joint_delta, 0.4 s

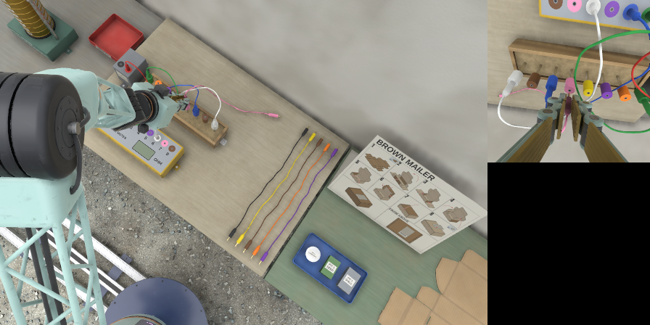R joints -35 41 119 -115 21 147, 769 385 181, 58 0 -82, 0 100 0, 11. Torso joints 155. Camera 419 0 1282, 26 8 -96, 58 -81 9

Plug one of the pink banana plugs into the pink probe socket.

R500512500473506530489
